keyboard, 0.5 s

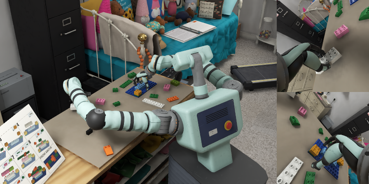R 10 1017 1696, 0 100 0, -83 0 56, 44, tips 13 -1 104, 13 74 100, 5 37 63. L -321 1042 1551, 0 100 -1, 9 -1 -100, 27, tips 12 -19 105, 20 -59 105, 5 -59 105. Base. Camera 1092, 0 53 85, 100 1 0

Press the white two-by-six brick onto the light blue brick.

R> d97 r19 s11 q11 x15 thumb 0 9 -8 index 0 -5 -3 middle 0 1 -1 L> d86 r29 w59 q13 x15
